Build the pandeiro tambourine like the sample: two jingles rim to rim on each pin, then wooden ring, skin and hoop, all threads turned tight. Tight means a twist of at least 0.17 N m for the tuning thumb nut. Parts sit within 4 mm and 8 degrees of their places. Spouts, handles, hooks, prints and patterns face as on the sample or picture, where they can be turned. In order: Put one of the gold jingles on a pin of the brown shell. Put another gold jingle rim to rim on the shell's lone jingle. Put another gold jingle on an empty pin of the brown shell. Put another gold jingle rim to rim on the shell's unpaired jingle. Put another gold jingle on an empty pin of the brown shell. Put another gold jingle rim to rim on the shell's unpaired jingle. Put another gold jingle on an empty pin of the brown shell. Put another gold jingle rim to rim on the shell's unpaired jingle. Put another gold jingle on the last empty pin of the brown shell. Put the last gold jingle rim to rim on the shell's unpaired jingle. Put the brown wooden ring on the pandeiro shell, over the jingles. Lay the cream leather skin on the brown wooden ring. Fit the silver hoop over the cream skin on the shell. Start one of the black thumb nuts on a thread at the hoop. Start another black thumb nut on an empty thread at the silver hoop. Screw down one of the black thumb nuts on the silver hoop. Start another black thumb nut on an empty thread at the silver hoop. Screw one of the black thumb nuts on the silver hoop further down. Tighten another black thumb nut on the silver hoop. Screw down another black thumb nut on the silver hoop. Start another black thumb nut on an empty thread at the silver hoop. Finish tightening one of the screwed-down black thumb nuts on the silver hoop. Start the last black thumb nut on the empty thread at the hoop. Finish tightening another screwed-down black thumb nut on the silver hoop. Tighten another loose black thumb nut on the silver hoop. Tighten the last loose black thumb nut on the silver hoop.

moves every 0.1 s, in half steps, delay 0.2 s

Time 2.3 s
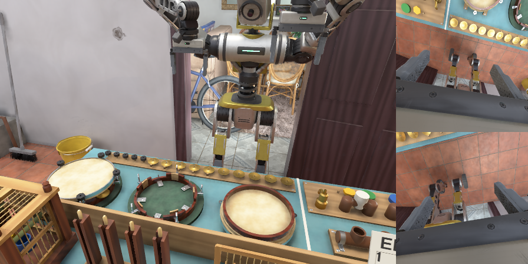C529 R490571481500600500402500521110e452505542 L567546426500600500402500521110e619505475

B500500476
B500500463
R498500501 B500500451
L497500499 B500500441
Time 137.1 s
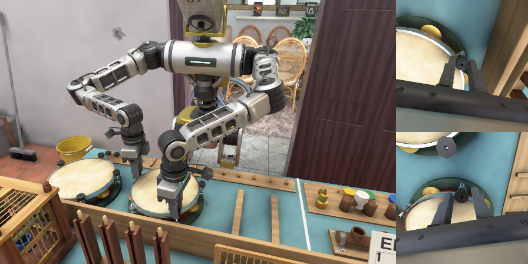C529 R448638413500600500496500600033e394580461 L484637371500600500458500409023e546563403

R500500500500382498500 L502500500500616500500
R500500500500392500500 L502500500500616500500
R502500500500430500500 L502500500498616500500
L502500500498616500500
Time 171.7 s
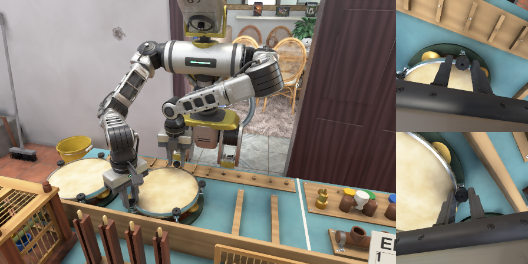C529 R451637379500600500435500424024e424595445 L480637426500600500599500488034e542552404

L500500500
R498500500500474500500 L500500500500524500500e498496500
R498500499500428500500 L500500500500570500500
R498500499500396500500 L500500500500604500500
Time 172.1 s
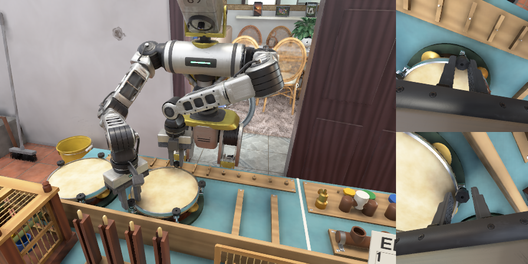C529 R451637379500600500436500423033e424595445 L480637426500600500599500486023e542552404

R500500500500384500500 L500500500500616500500
R500500500500382500500 L500500500500618500500
R500500500500382500500 L500500500500618500500e498496500
R500500500500384500500 L500500500500618500500
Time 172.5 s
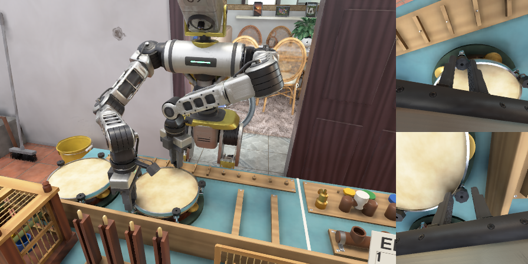C529 R451637379500600500506500400033e421591444 L480637426500600500564500423023e542552404

R500500500500384500500e493490496 L500500500500618500500
R500500500502384500500 L500500500500618500500
R502500500500382500500 L500500500500618500500
R501498498500382500500 L500500498500618500500
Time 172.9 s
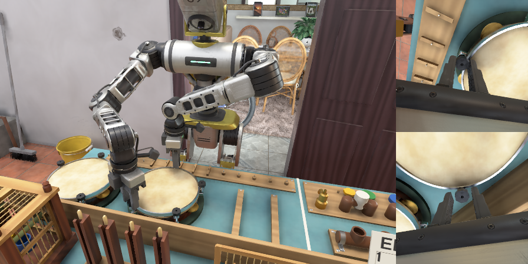C529 R451637379500600500579500439033e419588443 L480637426500600500483500401023e541551404

R500500500500382500500 L500500498500618500500e500496500
R500500500500384500500 L500500498500616500500
R500500500500384500500 L500500498500616500500
R500500500500382500500 L500500498500618500500
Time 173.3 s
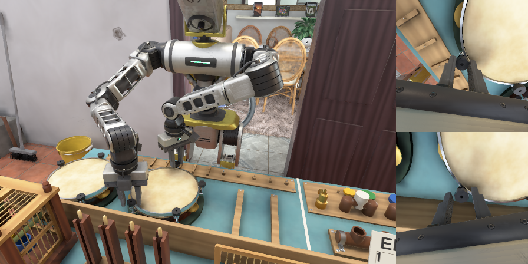C529 R451637379500600500598500520033e418585442 L480637426500600500414500448023e541552404

R500500500500382500500 L500500498500618500500
R500500502502382500500 L500500498500618500500e500498500
R500500500502384500500 L500500498500618500500
R500500498500384498500 L500500498500618500500
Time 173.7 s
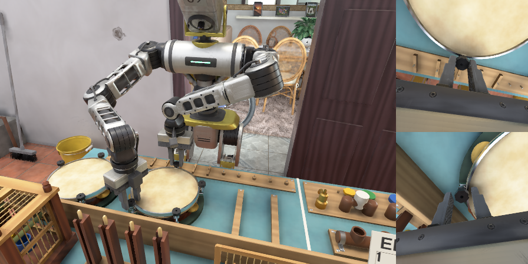C529 R451637379500600500549500587033e416582442 L480637426500600500405500530023e542552404

R500502500500382498500e496498499 L500500498500618500500
R500500500500382500500 L500500498500618500500e500498500
R500500500500384500500 L500500498500618500500
R500498500500408500500 L498500499500592500500
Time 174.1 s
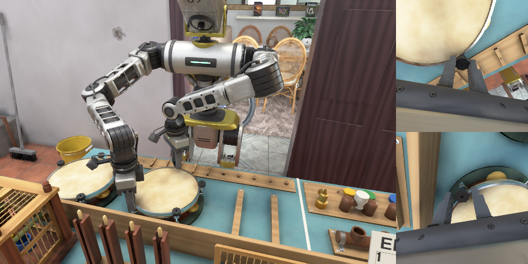C529 R451637379500600500466500594033e415580442 L480637426500600500461500592023e542552404

R499502502500454500500 L498500499500546500500
R500500500500488500500
hold
hold
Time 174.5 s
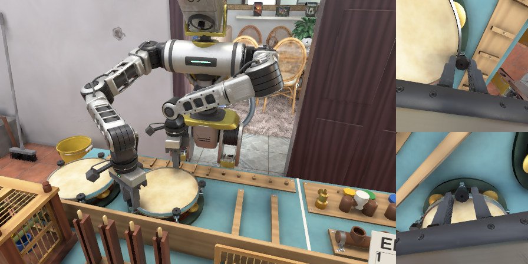C529 R451637379500600500424500565033e415578441 L480637426500600500513500599023e542552404

L500500500500500500500
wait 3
R500500500500500500467 L500500500500500500511
hold
hold
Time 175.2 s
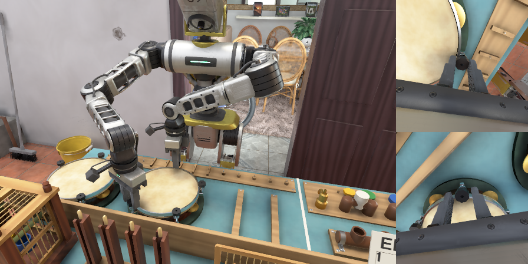C529 R451637379500600500424500565033e415578441 L480637426500600500513500599023e542552404

hold
R500500500500518500500 L500500500500480500500
R500502500500560500500 L498500500500438500500
R500502500500598500500 L498500500500400500500
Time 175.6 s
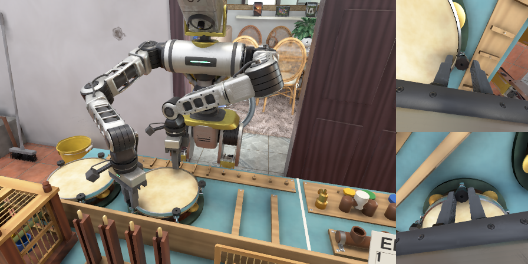C529 R451637379500600500424500565022e415578441 L480637426500600500513500599034e542552404

R500502500500614500500 L500500500500386500500
R500502500500618500500 L500500500500382500500
R500502500500618500500 L500500500500382500500e500498500
R500502500500618500500 L500500500500382500500
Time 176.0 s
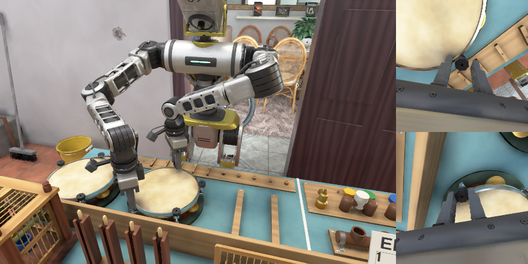C529 R451637379500600500474500597022e415579441 L480637426500600500454500589034e542552404

R500502500500618500500 L500500500500384500500
R500500500500618500500 L500500500500384500500
R500502500500618500500e507518502 L500500500500382500500
R500502500500618500500 L500500500500382500500
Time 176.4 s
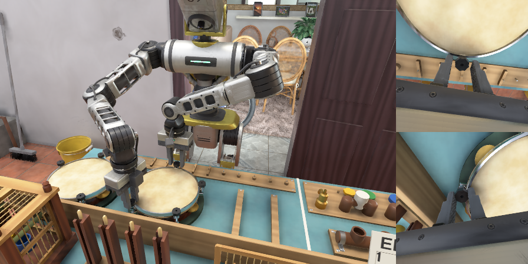C529 R451637379500600500557500582022e416581442 L480637426500600500403500523034e542553404

R500500500500616500500 L500500500500382500500e500498500
R500500500500616500500 L500500500500382500500
R500500500500618500500 L500500500500384500500
R500500502500618500500 L500500500500384500500
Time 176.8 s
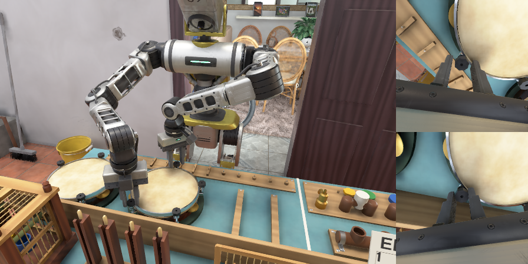C529 R451637378500600500599500511022e417584443 L480637426500600500419500441034e542553404

R500500502500618500500 L500500500500382500500
R500500502500618500500e511522503 L500500500500382500500e498498500
R500500502500616500500 L500500500500382500500
R500500502500616500500 L500500502500384500500
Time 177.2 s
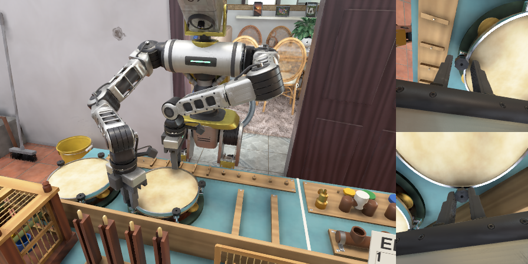C529 R451637379500600500573500432022e418587443 L480637426500600500491500400034e543554404

R500500502500618500500 L500500502500384500500
R500500502500618500500 L500500500500382500500
R500500502500618500500 L500500500500382500500
R500500500500600500500 L500500500500400500500
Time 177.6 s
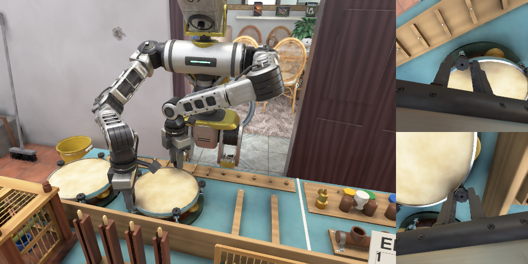C529 R451637379500600500497500400022e421591444 L480637426500600500569500428034e543554404

R500500500500556500500 L500500500500444498500
hold
L500500500500498500500
hold
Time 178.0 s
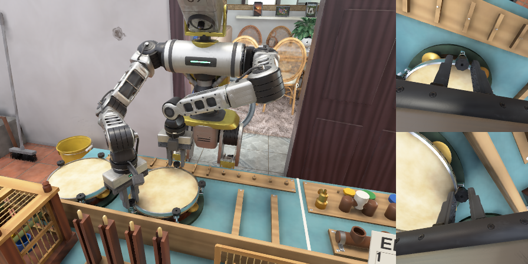C529 R451637379500600500435500424022e423594445 L480637426500600500599500487034e543556404

hold
R500500500500500500511 L500500500500502500467
hold
L500500500500500500500
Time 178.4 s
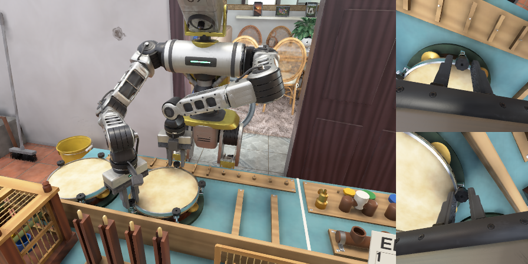C529 R451637379500600500435500424022e423594445 L480637426500600500599500488034e543556404

hold
R500500500500482500500 L500500500500518500500e498492500
R500500500500438500500 L500500500500562500500
R500500500500400500500 L500500500500598500500
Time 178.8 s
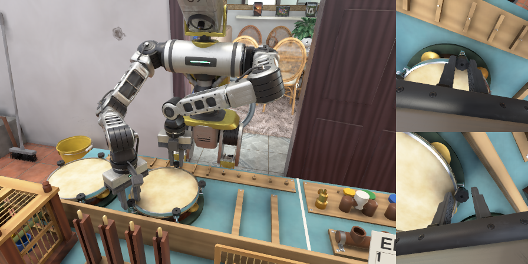C529 R451637379500600500435500424033e423594445 L480637426500600500599500487023e543556404

R500500500500386500500 L500500500500614500500
R500500498500384500500 L500500500500618500500
R500500498500382500500e493488496 L500500500500618500500
R500500500500382500500 L500500500500618500500
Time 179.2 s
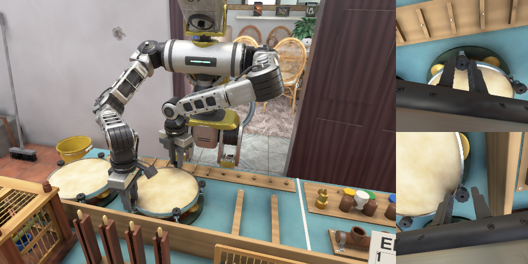C529 R451637379500600500490500401033e421591444 L480637426500600500574500433023e543554404

R500500500500384500500 L500500500500618500500e498492500
R500498500500384500500 L500500500500616500500
R502500500500382500500 L500500500500616500500
R502500500500382500500 L500500500500618500500
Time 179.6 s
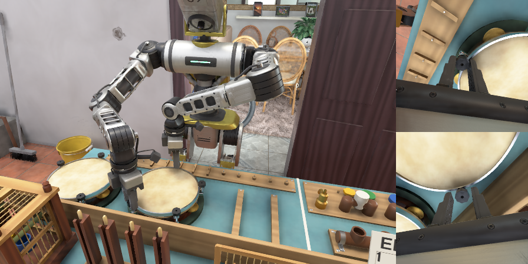C529 R451637379500600500568500427033e419588443 L480637426500600500498500400023e542554404

R500500500502382500500 L500500500500618500500
R498500500502384500500 L500500498500618500500
R500500500500384500500 L500500498500618500500
R502500500500382498500 L500500498500618500500e498492500
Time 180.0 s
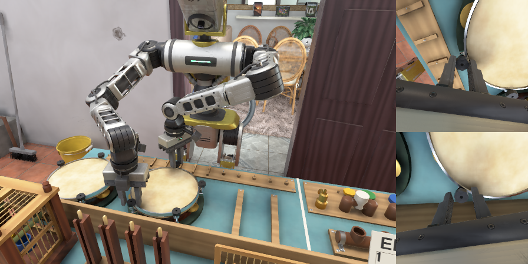C529 R451637379500600500600500504033e417584442 L480637426500600500423500436023e542553404

R502500500500382498500e496494499 L500500498500616500500
R500500500500384500500 L500500498500616500500
R500502500500382500500 L500500498500618500500
R500498498500382500500 L500500498500618500500
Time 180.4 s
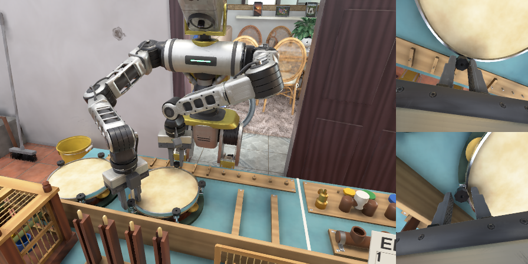C529 R451637379500600500562500578033e416581442 L480637426500600500401500516023e542553404

R499500502500384500500 L500500498500616500500
R500500500500384500500 L498500499500616500500e498494500
R500500500500382500500 L498500499500618500500
R500500500500400500500 L498500499500600500500
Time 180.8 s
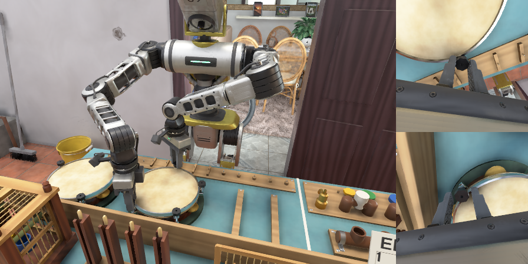C529 R451637379500600500482500598033e415579441 L480637426500600500448500585023e542553404

R498502500500444500500 L498500499500556500500
hold
hold
R500500500500500500467 L498500500500500500511
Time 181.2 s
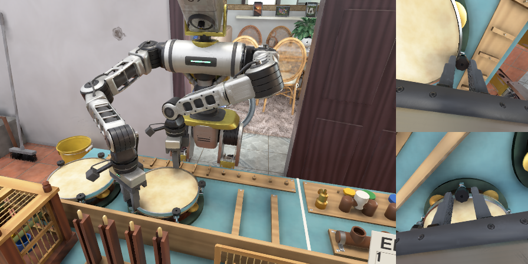C529 R451637379500600500425500566033e415577441 L480637426500600500511500599023e542552404

hold
L500500500
hold
R500500500500504500500 L500500500500496500500
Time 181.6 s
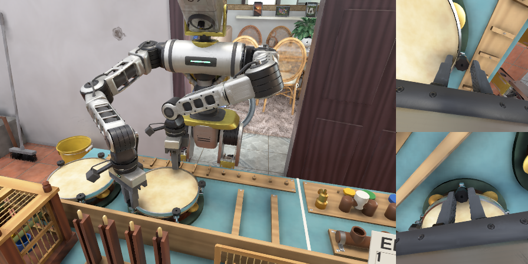C529 R451637379500600500424500565022e415577441 L480637426500600500513500599034e542552404

R500500500500540500500 L500500500500462500500
R500500500500584500500 L500500500500416500500
R500500500500610500500 L500500500500390500500e500496500
R500500500500616500500e505516503 L500500502500384500500
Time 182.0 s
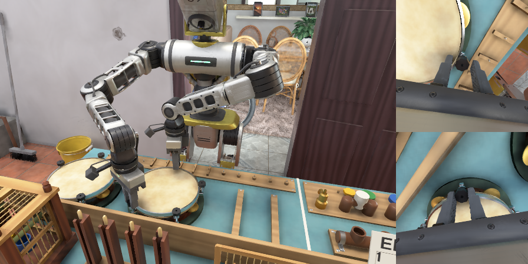C529 R451637379500600500438500579022e415577441 L480637426500600500494500600034e542552404

R500500500500618500500 L500500500500382500500
R500500500500618500500 L500500500500382500500
R500500500500616500500 L500500500500382500500
R500500500500616500500 L500500500500384500500
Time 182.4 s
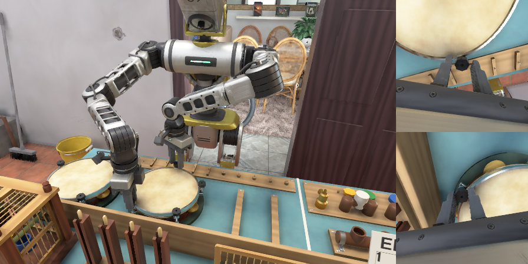C529 R451638379500600500518500598022e416580442 L480637426500600500421500561034e542552404

R500500500500618500500 L500500500500384500500e500498500
R498500500500618500500 L500500500500382500500
R498500500500618500500 L500500502500382500500
R498500500500618500500 L500500502500382500500
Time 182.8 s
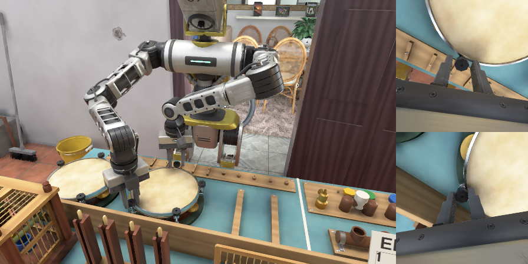C529 R451638378500600500586500551022e417582442 L480637426500600500402500481034e542553404

R500500502500616500500e505520505 L500500500500382500500
R500500502500616500500 L500500500500384500500e500498500
R500500502500618500500 L500500500500384500500
R500500502500618500500 L500500500500382500500
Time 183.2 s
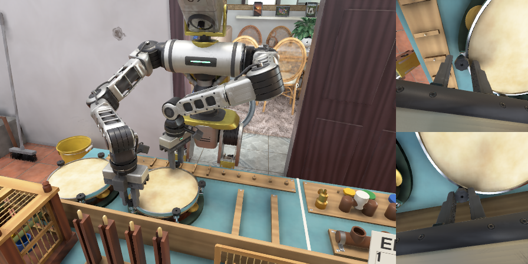C529 R451638378500600500595500469022e418585443 L480638426500600500451500413034e542554404

R500500502500616500500 L500502500500382500500
R500500502500616500500 L500500500500382500500
R500500502500618500500e513522503 L500498500500384500500e498498500
R500500502500618500500 L500498500500384500500
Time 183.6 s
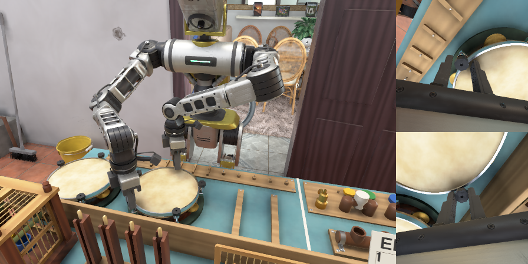C529 R451638379500600500539500408022e419588444 L480638426500600500533500406034e543554404

R500500502500616500500 L499500502500382500500
R500500502500614500500 L500500502500386500500
R500500500500580500500 L500500500500422500500
R500500500500534500500 L500500500500466500500
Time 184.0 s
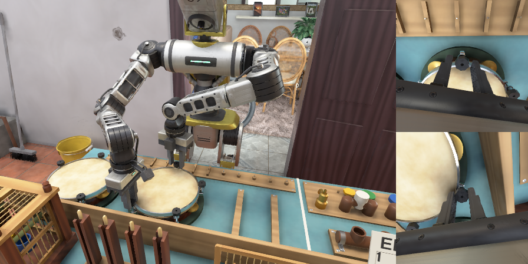C529 R451638379500600500456500410022e422592445 L480638426500600500593500463034e543555404

hold
hold
R500500500500500500511
hold
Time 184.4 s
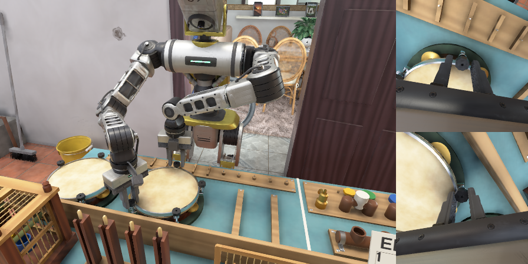C529 R451638379500600500435500424022e423594445 L480637426500600500599500488034e543555404

hold
hold
L500500500500500500467
hold
hold
